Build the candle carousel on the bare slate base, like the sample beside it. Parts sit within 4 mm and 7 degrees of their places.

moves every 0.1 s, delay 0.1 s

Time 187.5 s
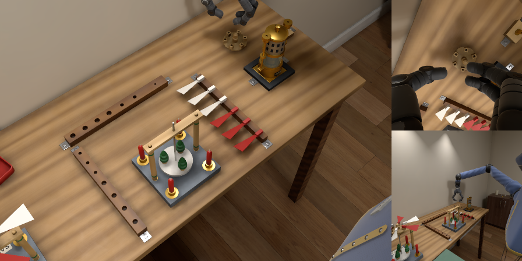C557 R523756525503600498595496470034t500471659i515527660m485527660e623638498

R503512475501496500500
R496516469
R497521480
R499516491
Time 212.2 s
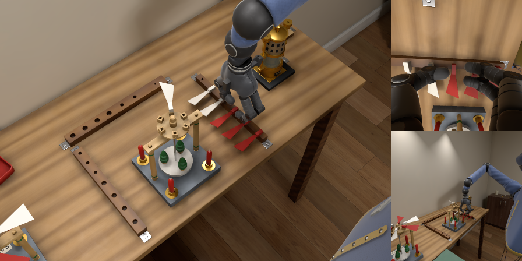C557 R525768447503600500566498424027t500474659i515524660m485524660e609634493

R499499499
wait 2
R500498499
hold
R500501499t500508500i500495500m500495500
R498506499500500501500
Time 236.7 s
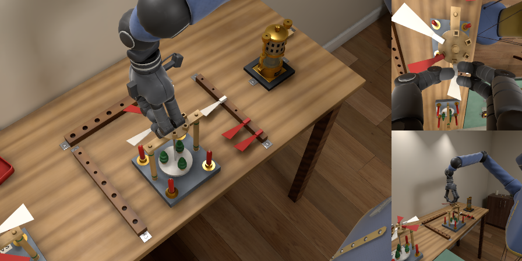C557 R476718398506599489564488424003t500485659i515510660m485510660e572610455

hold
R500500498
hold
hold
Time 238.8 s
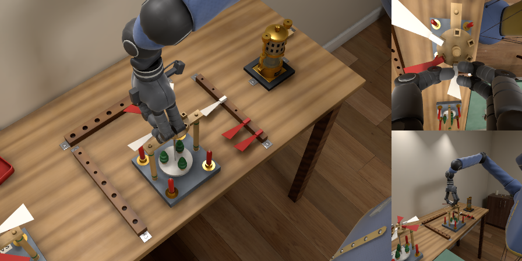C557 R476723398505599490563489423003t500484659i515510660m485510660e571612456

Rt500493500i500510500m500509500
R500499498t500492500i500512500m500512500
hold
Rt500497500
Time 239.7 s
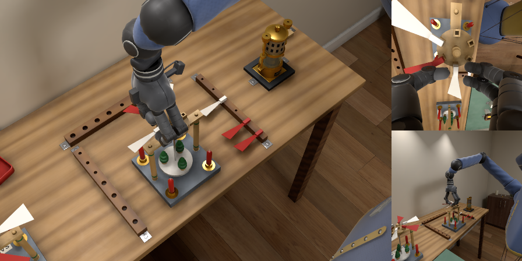C557 R476723398505599490563489423026t500475659i515524660m485524660e570612456

R505474501
R518472510501499500500e524485502
R533479520e535487511
R542489527e540493520
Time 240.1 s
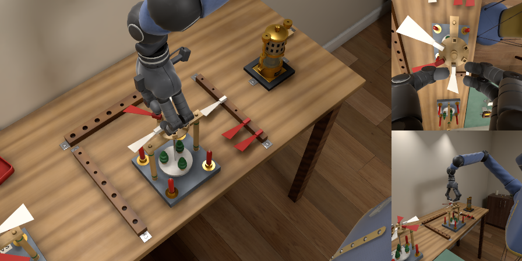C557 R481714402505599491564490424026t500475659i515524660m485524660e576608456

R543498529e539499524
R542507528501500499500e537504524
R542515526e534508524
R540522524501499498500e530512524
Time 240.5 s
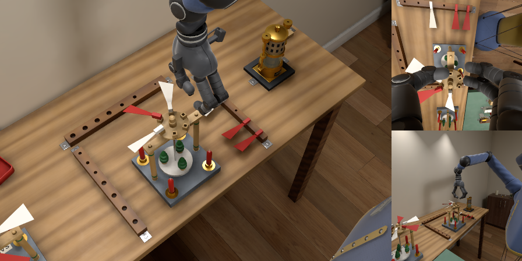C557 R500715415505600491564490423026t500475659i515524660m485524660e594606466

R537528522e526515524
R533534520501499499500e521518524
R530538519e517520523
R527542517501500499500
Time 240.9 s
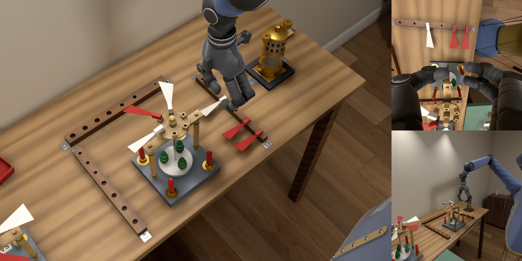C557 R515728425506600492565490424026t500475659i515524660m485524660e607612477

R525544515501500499500
R524544514e508524520
R524544514501499500500
R523544514
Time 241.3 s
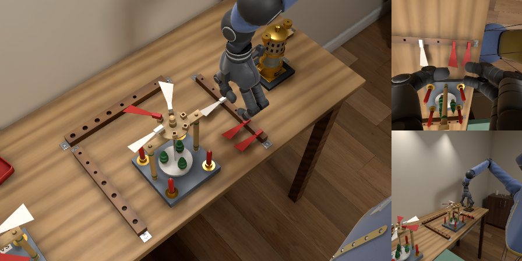C557 R525747432507600493565490424026t500475659i515524660m485524660e611622486

R521543512501500500500
R513538507e497521511
R505531502501500500500e492516507
R501517499
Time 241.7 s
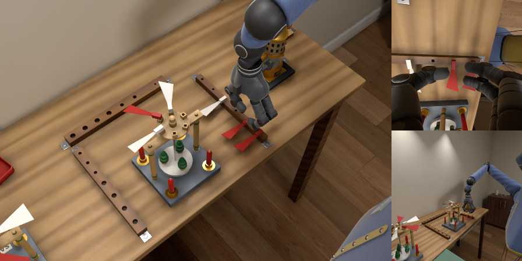C557 R532765437507600494565491425026t500475659i515524660m485524660e613632493

R501505499501500500500
hold
hold
R499504498t500505500i500496500m500496500
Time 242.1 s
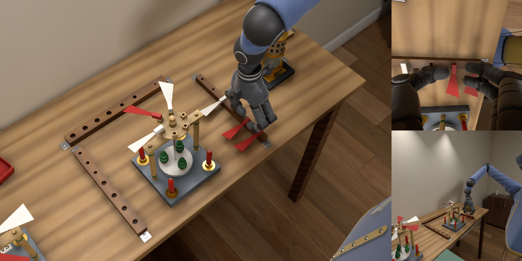C557 R533768437507600494565491425026t500475659i515524660m485524660e611635494

R498509498t500506500i500495500m500495500
R499508499i500495500m500495500
R500503499t500504500i500495500m500495500
Ri500495500m500495500
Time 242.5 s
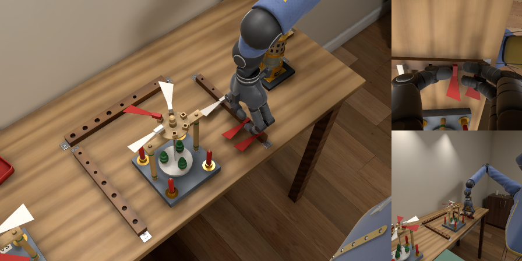C557 R532771437507600494565491425016t500480659i515519660m485519660e609636495

Rt500503500i500495500m500495500
Rt500503500i500495500m500495500
Rt500499500i500495500m500495500
Rt500499499i500495500m500495500
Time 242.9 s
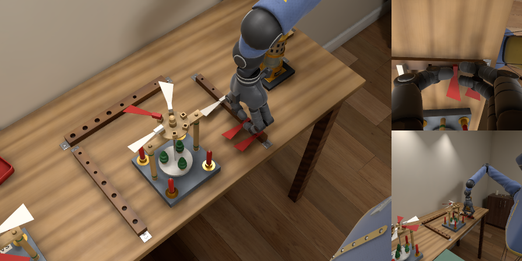C557 R532771437507600494565491425008t500483659i515513660m485513660e609637495

Ri500495500m500495500
Rt500502499i500499499m500499499
Rt500506498i500498498m500498498
hold
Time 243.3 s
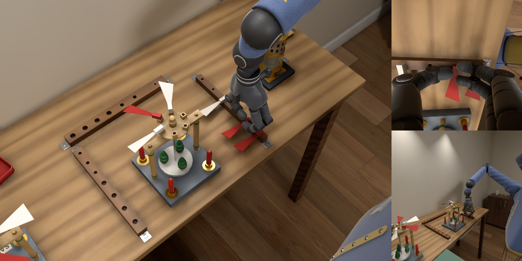C557 R532771437507600494565491425004t500482658i515509660m485509660e609637495

Rt500504499
Rm500497498
Rt500504498i500497499
R500498498t500505498m500496498
R500495498
R499492498t500506497i500495498m500495497
R500490498
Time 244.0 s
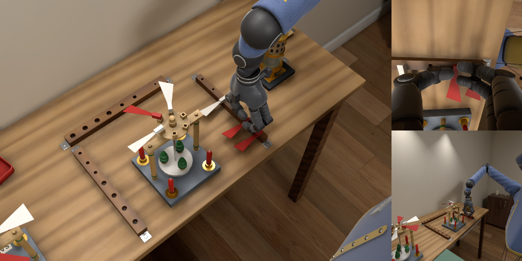C557 R532771437507600495565491425003t500484659i515510660m485510661e609636495

R500489498t500507497i500494497m500493497
R500487498
R500485499t500508496i500493496m500493496
R500489499
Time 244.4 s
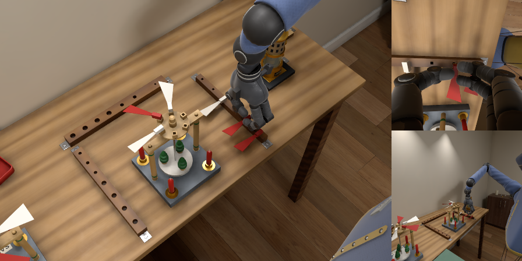C557 R532767437507600495565491425003t500484659i515510660m485510661e611634494

Rt500509495i500492496m500492495
R500499499500500499500
hold
hold
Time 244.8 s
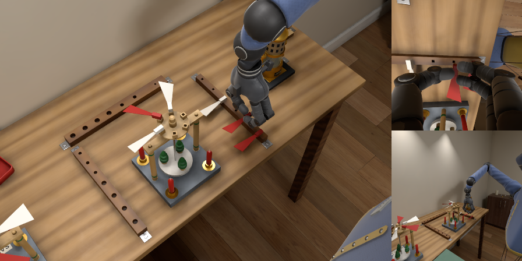C557 R532764437507600494565491425003t500484659i515510660m485510661e612633493

R498486496500495500500t500508496i500493496m500493496e502491495
R494472493500491500500t500507496i500494496m500494496e503482490
R487462487500487501500t500506497i500495497m500495496e497477485
R480458481499484500500t500505498m500495497e490475481
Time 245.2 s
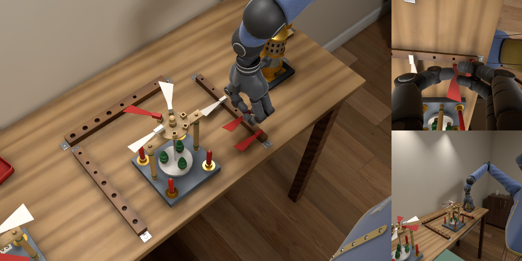C557 R531759436508600495570491429003t500484659i515510660m485510661e612629491

R475456478499483500500t500504498i500496498m500496497e485474478
R475457477499483500500e484475476
R474457476499483500500e484474475
R473458475499483500500t500503498e482476473
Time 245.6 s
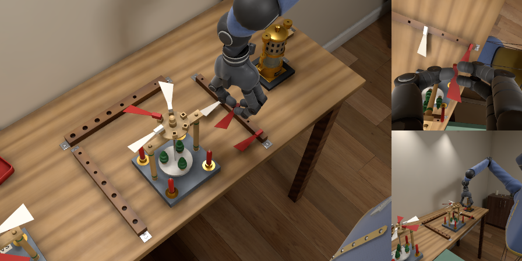C557 R522741428509600496585490448003t500484659i515510660m485510661e607617481

R472460474499483500500m500497498e480477472
R471462473499482500500e479478470
R469465471498482500500i500497498e476479468
R467469470498483500500
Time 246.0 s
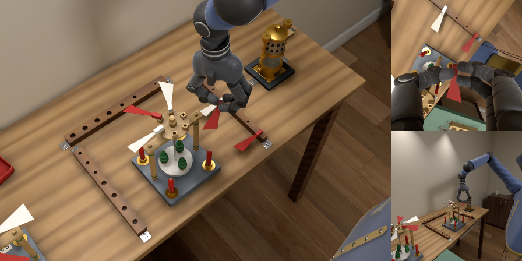C557 R510724417510599497596490472003t500484659i515510660m485510661e598606468

R464474468499483500500
R463480466499483500500t500503499
R464487467499483500500e466490462
R468495471499484500500
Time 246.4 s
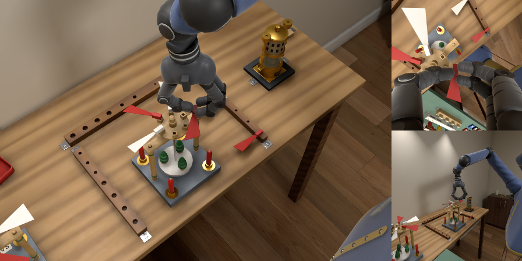C557 R495713404512599497599488498003t500484659i515510660m485510661e585599452

R481508481500488500500
R493519492499492500500
R499515498
R500505500500499501500
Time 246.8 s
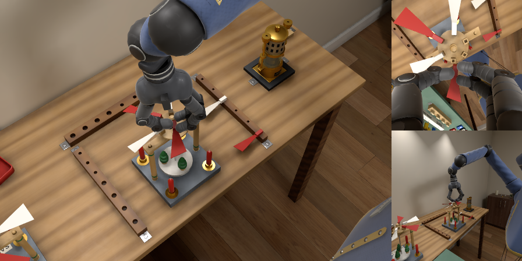C557 R486716395513599499598487517003t500484659i515510660m485510661e574598442

hold
hold
hold
hold
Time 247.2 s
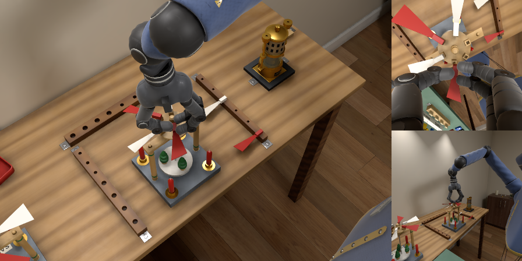C557 R486717395513599499598488518003t500484659i515510660m485510661e574599443

R500502498503500499500
R500504496506500498500
R499504495505500498500
R499502497
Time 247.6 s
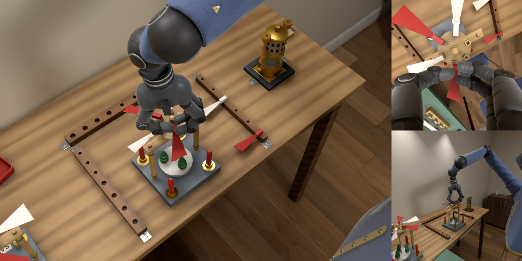C557 R486718395514599503597486517003t500484659i515510660m485510661e572598439

hold
hold
hold
hold
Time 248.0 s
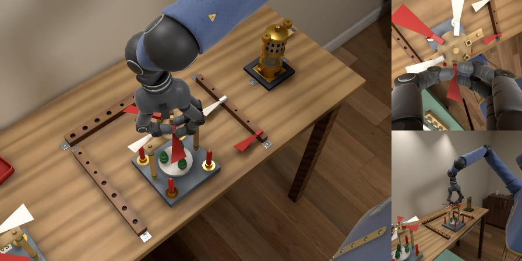C557 R485719395515599504597485517003t500484659i515510660m485510661e571598438

hold
hold
R500500498
R500501498
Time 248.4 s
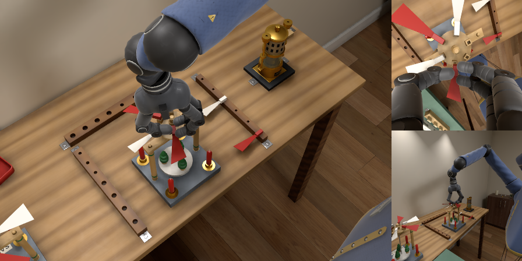C557 R485719395515599505597485517003t500484659i515510660m485510661e570598438

R500502498
R501503499
R501504499
R501505498
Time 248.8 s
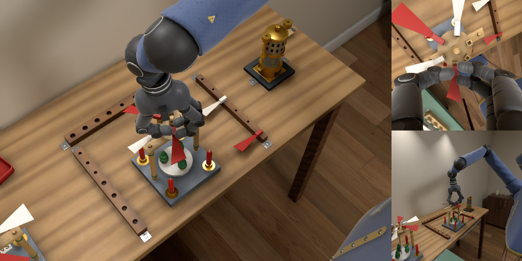C557 R485720395515599505597485517003t500484659i515510660m485510661e570598438

R500505498
R500505498
hold
hold
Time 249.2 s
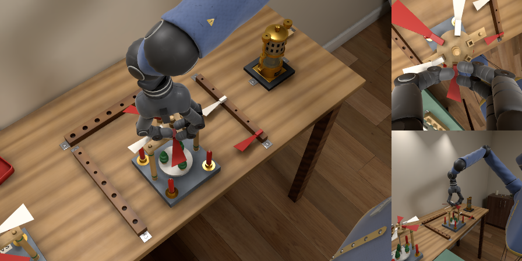C557 R485723395515599505597485517003t500484659i515510660m485510661e569600439

hold
R500500499
Rt500502499m500498498
Rt500501500i500499500m500499500
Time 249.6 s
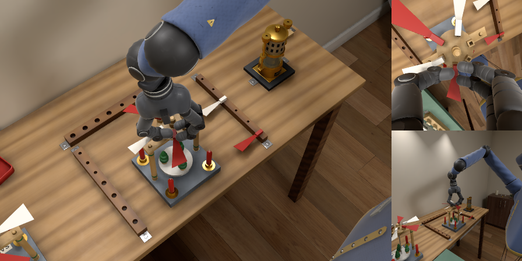C557 R486723395515599505597485517003t500484659i515510660m485510661e569600439

Rt500499500i500501500m500501500
Rt500497500i500502500m500502500
Rt500496500i500504500m500504500
Rt500495500i500505500m500505500
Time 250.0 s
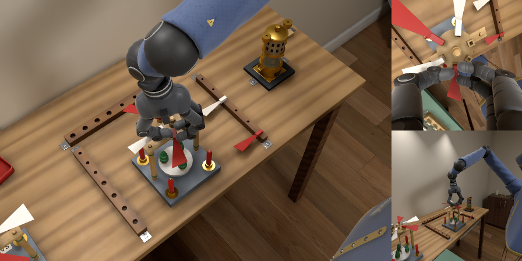C557 R485723395515599505597485517005t500483659i515510660m485511661e569600439

Rt500491500i500512500m500513499
Rt500494500m500511499
Rm500508499
hold
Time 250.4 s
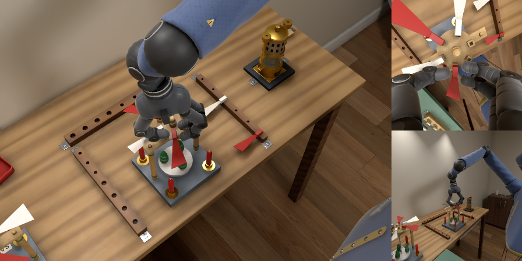C557 R485723395515599505597485517023t500475659i515520660m485521660e569600439

hold
hold
R501497499t500501500
R501486499501501500500
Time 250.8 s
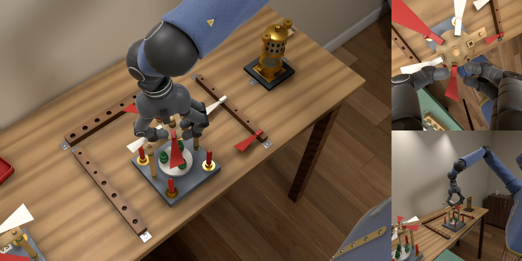C557 R485723395515599505597485517027t500474659i515523660m485524660e569600439

R503474503501504500500
R510473517500509501500e522491507
R518479533500514501500e531495522
R523489543500516501500e532502531
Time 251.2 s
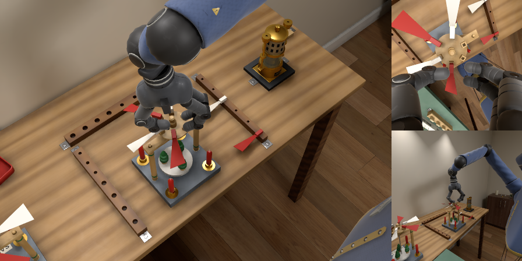C557 R487715398514599504598485510026t500475659i515523660m485524660e575596440

R524497546500517501500e531507534
R523506546500517500500e529512536
R523513543500517500500e526515536
R522522540501518501500e524519536
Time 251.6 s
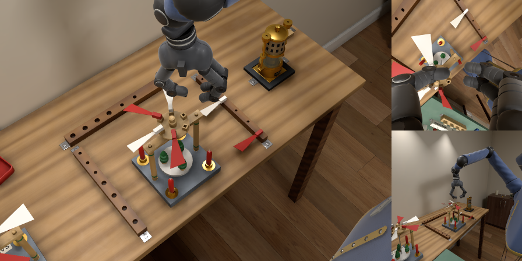C557 R497714418513599500598487486026t500475659i515523660m485524660e589599454

R521528538501518501500e521523535
R518534534501517501500e516526534
R516538530501516500500e513528533
R515542527501515500500e510529531
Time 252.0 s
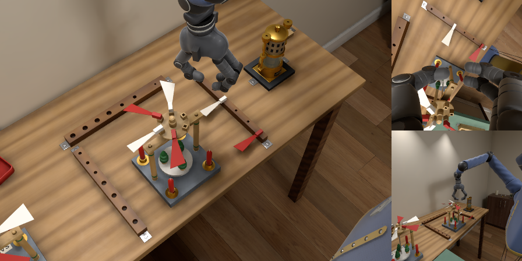C557 R506726435511599497591488461026t500475659i515523660m485524660e599608470

R514544525501515501500e510530529
R514544524501514501500
R513543524501514501500
R513543523501514501500
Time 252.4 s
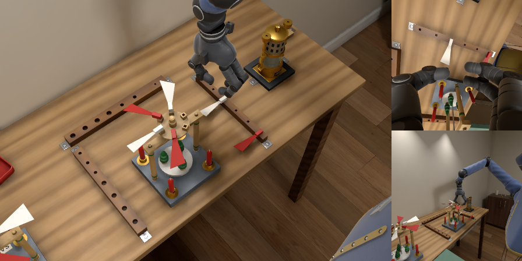C557 R512745447510599495580489441026t500475659i515523660m485524660e603620482

R511543520501514501500e506531522
R507539512501511501500e502530519
R503531504501507501500e500535520
R501517499501504500500e499528515
